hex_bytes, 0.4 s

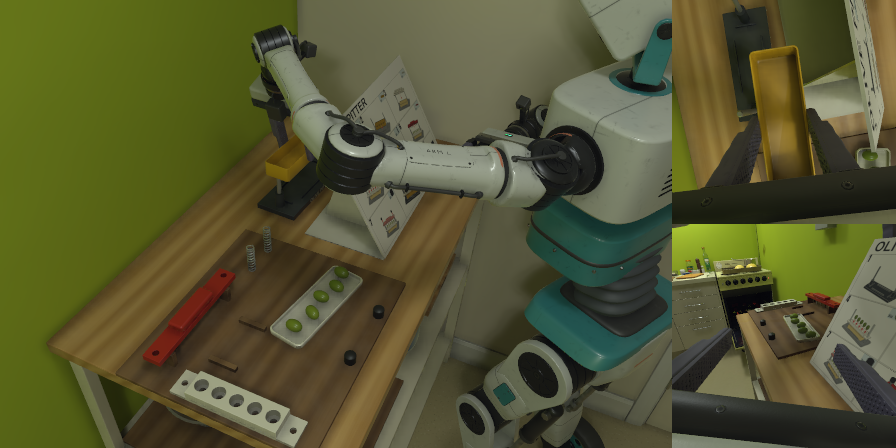R 284 729 1014, -71 16 -68, -65 21 73, 128. L -66 684 1055, 13 96 24, 88 0 -47, 55. Base. Camera 885, 1 64 77, 100 -2 0

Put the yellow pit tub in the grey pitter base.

8008008008008008000009F96E789F8008008009AC800800800
